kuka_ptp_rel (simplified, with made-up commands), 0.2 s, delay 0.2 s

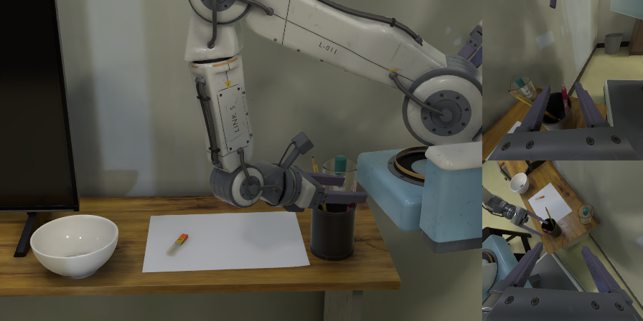R joints -28 -6 145 62 27 115, 518 52 760, 18 55 -82, 67 -67 -31, 80. L joints 64 58 131 50 66 -15, 488 228 601, 35 -89 -31, -94 -32 -13, 50. Torso joints 426. Camera -485 627 1105, 90 -19 -40, -21 -98 -1

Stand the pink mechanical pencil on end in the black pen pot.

L: PTP_REL {A1 3.73, A2 -3.53, A3 -1.59, A4 -4.75, A5 3.98, A6 3.37}
